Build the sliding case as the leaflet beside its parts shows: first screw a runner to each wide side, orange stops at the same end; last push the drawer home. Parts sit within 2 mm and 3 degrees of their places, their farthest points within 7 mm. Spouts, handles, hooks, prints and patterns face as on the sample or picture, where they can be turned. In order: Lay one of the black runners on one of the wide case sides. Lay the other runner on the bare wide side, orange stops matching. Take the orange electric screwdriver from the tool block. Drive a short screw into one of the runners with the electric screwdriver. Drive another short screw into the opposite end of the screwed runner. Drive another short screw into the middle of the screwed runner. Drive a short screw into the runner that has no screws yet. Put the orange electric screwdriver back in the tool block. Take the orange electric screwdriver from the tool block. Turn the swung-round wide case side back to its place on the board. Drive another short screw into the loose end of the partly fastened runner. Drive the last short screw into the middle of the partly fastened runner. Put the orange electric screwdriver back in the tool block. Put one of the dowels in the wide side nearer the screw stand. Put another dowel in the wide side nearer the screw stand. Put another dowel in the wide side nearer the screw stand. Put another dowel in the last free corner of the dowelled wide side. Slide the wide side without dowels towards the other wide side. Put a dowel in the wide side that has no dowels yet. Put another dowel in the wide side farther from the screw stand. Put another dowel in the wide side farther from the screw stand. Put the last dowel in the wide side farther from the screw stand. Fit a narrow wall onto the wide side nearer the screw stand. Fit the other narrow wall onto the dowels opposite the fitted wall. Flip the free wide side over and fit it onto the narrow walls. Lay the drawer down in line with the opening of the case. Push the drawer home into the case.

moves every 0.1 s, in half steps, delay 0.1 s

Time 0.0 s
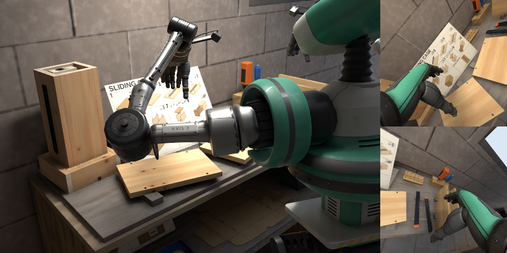C523 R599575589500600500474500596096t515488623i521606624m504606625r487607622l472604602e667575534 L490583521501600500527500404096t515512623i521394624m504394625r487393622l472396602e465584435

hold
R501494498e504490497 L501494498
R501480498e508468493 L501480498e503490504
R502460497502500501500e510448487 L501462498502500501500e503478506
R500448496e506436485 L502450497e506472510
R500444496e503434486 L502444497e507466513
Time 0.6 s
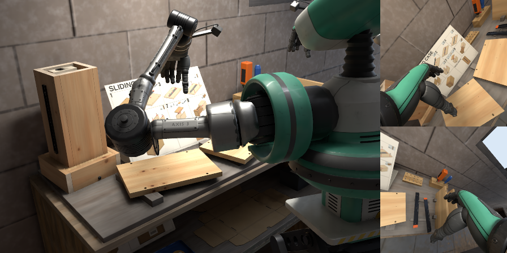C523 R599569589500600501473499596096t515488623i521606624m504606625r487607622l472604602e668569532 L490578521500600501527501404096t515512623i521394624m504394625r487393622l472396602e465581436

R501452498e502440488 L500450500e507464508
R499458502e502444488 L499458502e505462503
R499460502e501448489 L499460502e504464500
R499462502e500454491 L500462500e504466500
R500464500e500454491 L500462500e506466501
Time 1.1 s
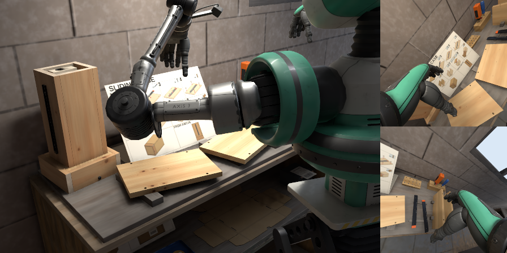C523 R599557589500600501473499596096t515488623i521606624m504606625r487607622l472604602e669553529 L490565521501600501527501404096t515512623i521394624m504394625r487393622l472396602e467572438

R500462500e501448489 L500460500e506464501
R500462500e501446489 L499462502e505462498
R501472503e503452490 L501472503e504464493
R501488503498500499500e503470495 L501486503e504480497
Le502498501
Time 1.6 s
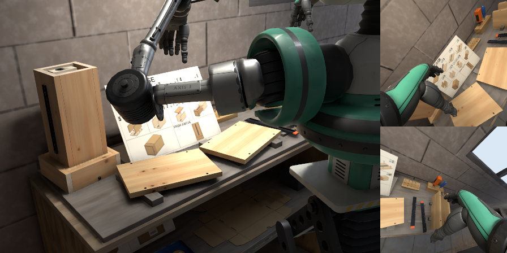C523 R599548589500600501473499596096t515488623i521606624m504606625r487607622l472604602e669541526 L490557521501600501527501404096t515512623i521394624m504394625r487393622l472396602e468563438

hold
hold
L500496500500500500500
hold
B501499504
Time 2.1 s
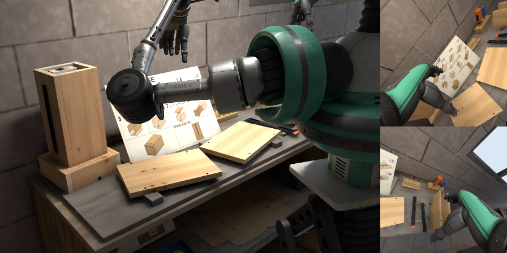C523 R599549590500600500473500596096t515488623i521606624m504606625r487607622l472604602e670539526 L490557522501600501527500404096t515512623i521394624m504394625r487393622l472396602e469562438

B504497514
B508495527
B512492540
B516490551
B519488560
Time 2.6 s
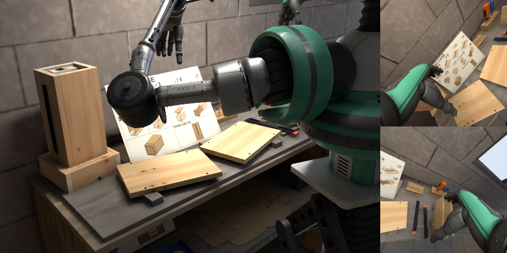C523 R586548593500600500465500594096t515488623i521606624m504606625r487607622l472604602e664539534 L485556516501600501535501406096t515512623i521394624m504394625r487393622l472396602e470562433

B522487568
B524486574
B525486578
B525486580
B524486579
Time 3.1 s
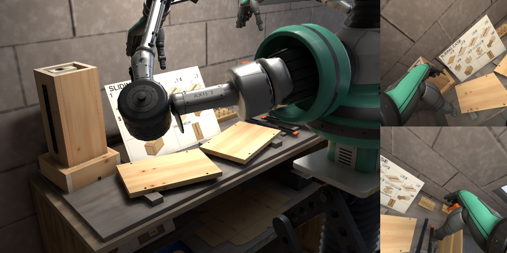C523 R549548600500600500442500581096t515488623i521606624m504606625r487607622l472604602e640539562 L471556499500600501558500419096t515512623i521394624m504394625r487393622l472396602e477562415

B523486575
L500498497 B522487570
B520488563
B516490553
B513492542
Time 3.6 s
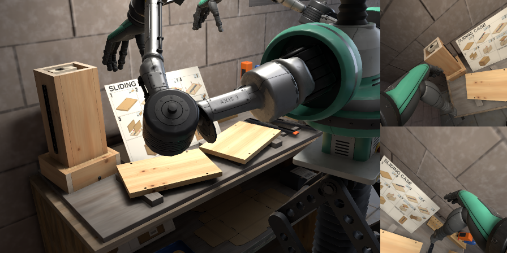C523 R512548596501600500423500564096t515488623i521606624m504606625r487607622l472604602e609539583 L461556478500600501577500436096t515512623i521394624m504394625r487393622l472396602e490562398

B509494530
B505496517
hold
hold
hold
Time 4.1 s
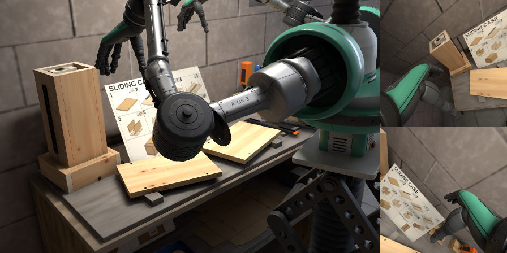C523 R501548593501600500419500558096t515488623i521606624m504606625r487607622l472604602e596539588 L460556472500600501582500442096t515512623i521394624m504394625r487393622l472396602e496562393

hold
hold
hold
hold
hold
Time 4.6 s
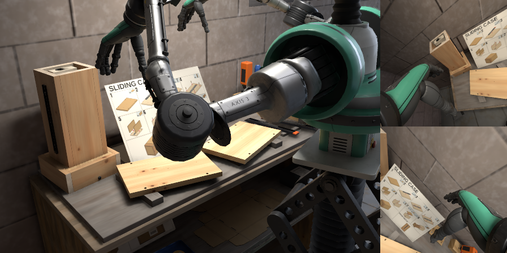C523 R501548593500600500419500558096t515488623i521606624m504606625r487607622l472604602e596539588 L460556472500600501582500442096t515512623i521394624m504394625r487393622l472396602e495562393

E499501
E484509
E456526
E423544
E401557
E399559
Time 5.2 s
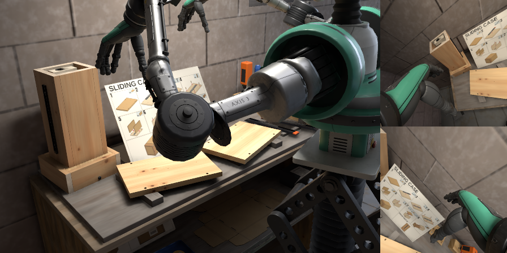C523 R501548593500600500419500558096t515488623i521606624m504606625r487607622l472604602e596539588 L460556472500600501582500442096t515512623i521394624m504394625r487393622l472396602e496562393

E419548
hold
hold
hold
hold
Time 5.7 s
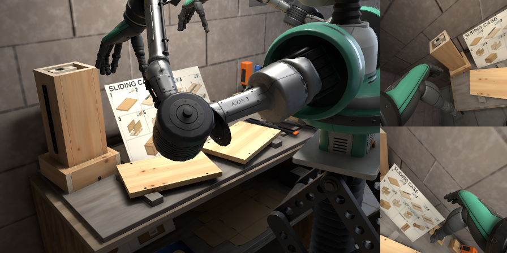C523 R501548593500600500419500558096t515488623i521606624m504606625r487607622l472604602e596539588 L460556472500600501582500442096t515512623i521394624m504394625r487393622l472396602e496562393

hold
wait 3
Ri501500500r500495501
Rm501500500r500472499l501485506
Ri502500500m502500500r501440477l505454502
Rr502442452l507437477
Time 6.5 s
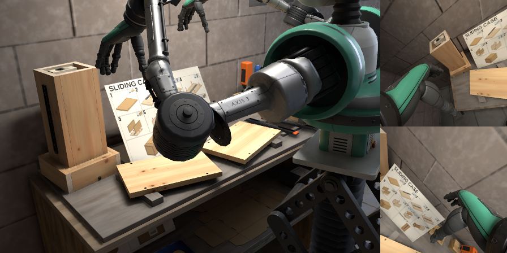C523 R501548593500600500419500558096t515488623i522605624m504606625r487587622l473595607e596539588 L460556472500600501582500442096t515512623i521394624m504394625r487393622l472396602e496562393

Rr505467448l506453454
Rr503492468l504482458
Rr500499492
Rr500500498l501500496
R504504501500502500500t500504501i501493501m500496500r499501498l501500497 L500506497
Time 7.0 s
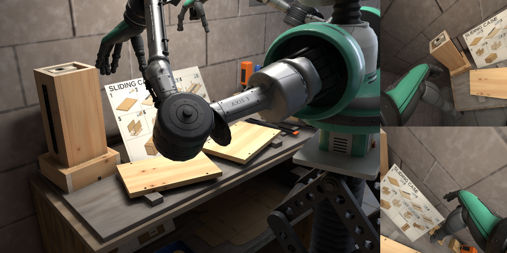C523 R501548593500600500419500558096t515488623i523606624m506606625r491539569l478539562e596539588 L460556472500600501582500442096t515512623i521394624m504394625r487393622l472396602e496562393

R516518502500510500500t500510501i500487501m500490500 L497524488500504500500
R529532505500518500500t500511501i500486501m500488500l500501498 L497542478500508500500
R542542507500524500500t500513500i500488500m500488500 L496558469500510500500
R546544506500528500500t500512500i500489500m500488500 L496564466500510500500e566434415
R541540506500524500500t500513500i500489500m500488500 L498556470500508497500e577374418
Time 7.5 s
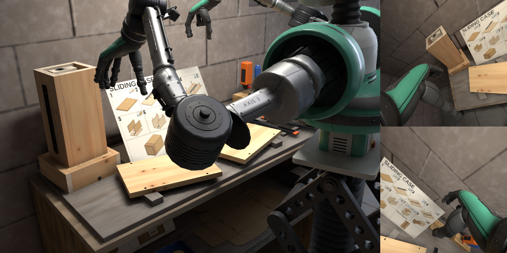C523 R508555594500600500427500569073t515502624i523588626m506592625r490541566l479539560e601542590 L459566467500600501578501438096t515512623i521394624m504394625r488393622l472396602e502561384

R532530505500518500500t500513500i500489500m501488500 L500544477500508497500e570360443
R526528505498516499500t500512500i500490500m501488500 L499540482501506498500e552398472
R525526507498516499500t500509500i500495500m500495500 L495536481503504500500e539438485
R529534508498520499500t500502500i500497500m500495500 L494546475501506498500
R542546507501528498500t500502500m500497500 L493566464500510500500
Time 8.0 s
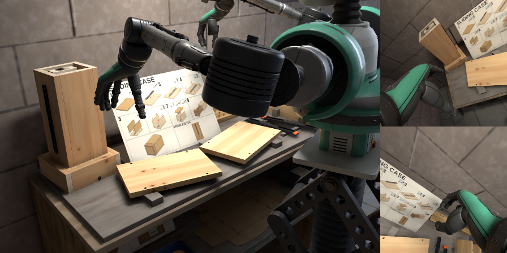C523 R516564596500600500440500580041t515519624i523574626m506576625r490541566l479539560e609546592 L458578461500600501574500433096t515512623i521394624m504394625r487393622l472396602e517535371

R555556507501534498500t500504499i500496499m500496499r500500499l500500499 L493576457500512500500
R561562509500536500500t499500500i500499500m500499500l501500500 L495578458500512500500
R563564511498536499500t500501500l501500500 L494570462500510500500
R560564511498538499500t500499500l500500501 L495562468500510500500
R560562511500538500500i500501500 L495552474500508500500
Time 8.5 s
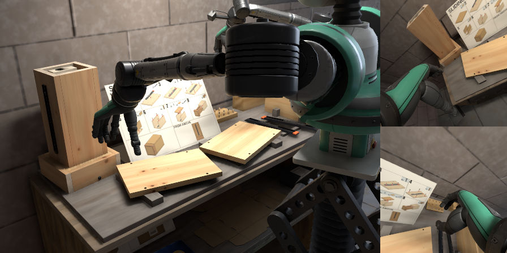C523 R531579598500600500468500595037t515521624i523572626m506573625r490541566l479539559e619551594 L456597451500600501567500426096t515512623i521394624m504394625r487393622l472396602e523530369

R560562511501538498500 L496540479500506500500
R560562511500536497500 L497526485500504500500
R560562511498536499500 L501512493
R560562511500538500500 L501504498
R561564512500538500500
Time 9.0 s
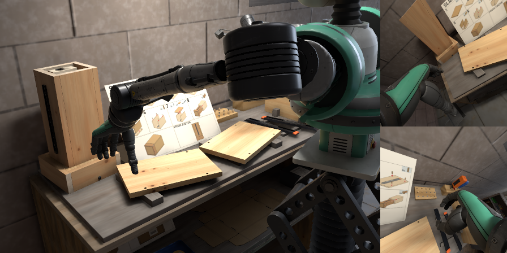C523 R546595601500600500501500600038t515521624i524573625m506573625r490541566l478539560e629555593 L455605447500600501564500423096t515512623i521394624m504394625r487393622l472396602e523530368

R560562511498538499500
R560562511498538499500
R561562509501536498500
R561562509501536498500
R560562511498538499500 L500498500
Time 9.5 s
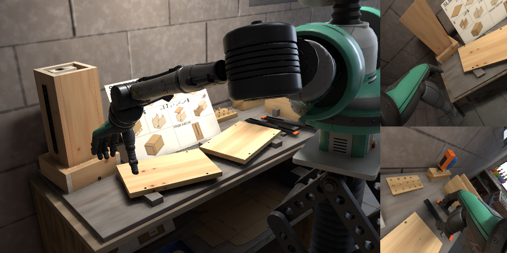C523 R562612604500600500534500594038t515521624i524573625m506573625r490541566l478539560e637558592 L455605447500600501564500423096t515512623i521394624m504394625r487393622l472396602e523530368

R560564511498538499500
R558564510500536500500
R555564510500534500500
R548562510500530500500
R535560507500522500500
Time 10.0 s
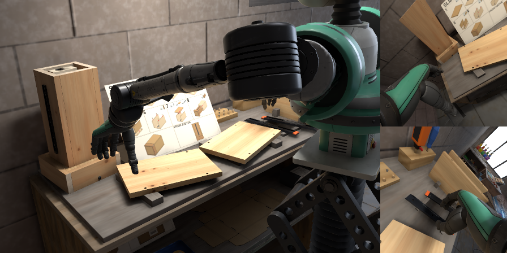C523 R578629606500600500563500578038t515521624i524573625m506573625r490541566l478539560e643560590 L455605447500600501564500423096t515512623i521394624m504394625r487393622l472396602e523530368

R520556503500512500500
R507548501
R500534500
R498516499500500500500
hold
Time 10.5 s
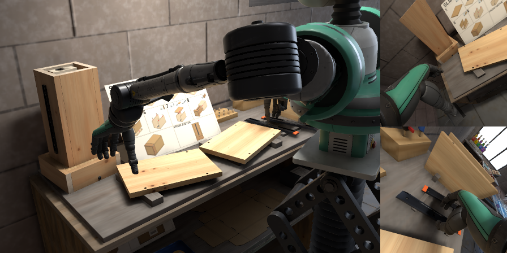C523 R581641607500600500569500573038t515521624i524573625m507573625r490541566l478539560e643563589 L455605448500600501564500423096t515512623i521394624m504394625r487393622l472396602e523530368

hold
hold
R499520504
R498538506501500498500
R496542505
R496530505
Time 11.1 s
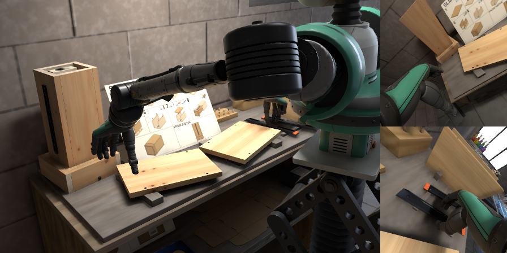C523 R581646608501600500569499573038t515521624i524573625m506573625r490541566l478539560e642565589 L455605447500600501564500423096t515512623i521394624m504394625r487393622l472396602e523530368

R499518504502500501500
R500506500
hold
hold
Rt500502500i500497500m500497500
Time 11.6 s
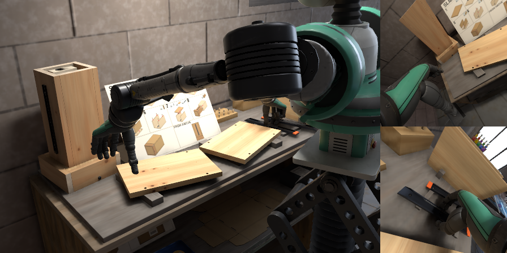C523 R581650608500600501569499573038t515521624i524573625m507573625r490541566l478539560e640567589 L455604447500600501564500423096t515512623i521394624m504394625r487393622l472396602e523530368

Rt500504500i500495500m500495500
Ri500495500m500495500
Rt500504501i500495500m500495500
Ri500495500m500495500
Rt500504500i500495500m500495500
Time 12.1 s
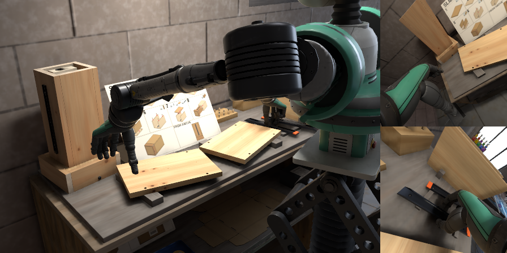C523 R581650608500600501569499573028t515524624i524568626m506568625r490541566l478539560e640567589 L455605447500600501564500423096t515512623i521394624m504394625r487393622l472396602e523530368

Ri500494500m500495500
Rt500504499i500498499m500499499l500500499
Rt501509498i500497499m500498499r500500499l501500498
Rt501512497i499497498m500497498r500500497l501500497
hold
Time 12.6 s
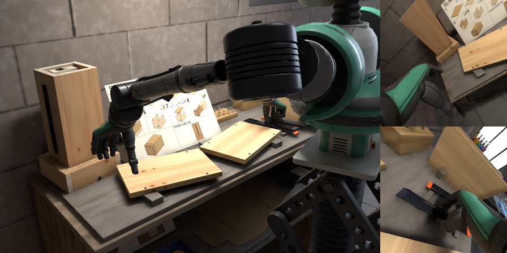C523 R581650608500600501569499573024t515526625i524564626m507565625r490540565l479539559e640567589 L455605447500600501564500423096t515512623i521394624m504394625r487393622l472396602e523530368

Ri499495499m499495498r500500497l501500497
Rt501509498r500500497
Rl501500498
Rr500500497l500500498
hold
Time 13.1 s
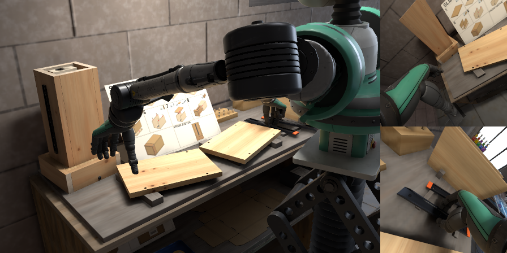C523 R581650608500600501569499573023t515527624i524565626m506565625r490540561l479539555e640567589 L455605447500600501564500423096t515512623i521394624m504394625r487393622l472396602e523530368

R500496500t500509498r500501497l500500498
R500482500
R500464500r500501498l500501498
R495442496500498500500
R485428486501496498500
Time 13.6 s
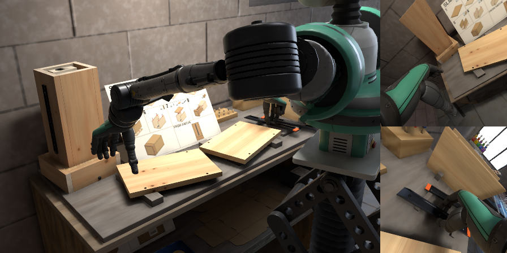C523 R581645608500600501569499573023t515527624i524565626m506565625r490541557l479540552e641566589 L455605448500600501564500423096t515512623i521394624m504394625r487393622l472396602e523530368

R463436463500488500500r500501499l500501499e482488507
R440458441500480500500
R426480430500476500500
R422494427498476499500r499501499l500501500
R422500427498474499500
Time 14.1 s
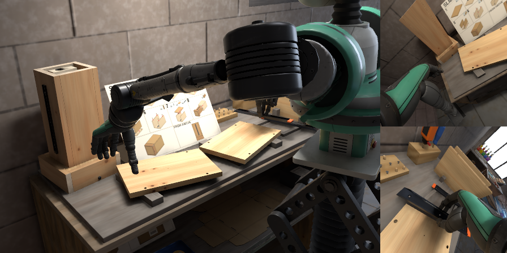C523 R567633595500600501557499582023t515527624i524565626m506565625r490542556l478541551e635565591 L455605447500600501564500423096t515512623i521394624m504394625r487393622l472396602e523530368

R422500424500474500500e416518501
R422500424500474500500e409500500
R422500424500476500500e401482497
R422500427499476502500e401472491
R422498427499474502500e398462484
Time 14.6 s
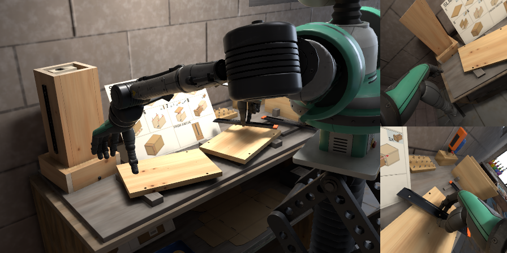C523 R547634576500600501537499593023t515527624i524565626m506565625r490543556l478542551e612568591 L455604447500600501564500423096t515512623i521394624m504394625r487393622l472396602e523530368

R424500426498474499500e397460476
R424498426500474500500e395450466
R424498426500474500500e403460458
R424498426499476502500e417484453
R424498426497476500500
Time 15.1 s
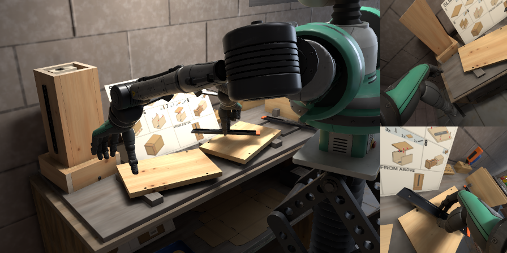C523 R526634557500600502514498599023t515527624i524565626m506565625r490543556l478542551e585557583 L455605447500600501564500423096t515512623i521394624m504394625r487393622l472396602e523530369

R424500426497474500500
R422498427500474500500
R424500426500474500500
R424500426499474502500
R424498426499474502500
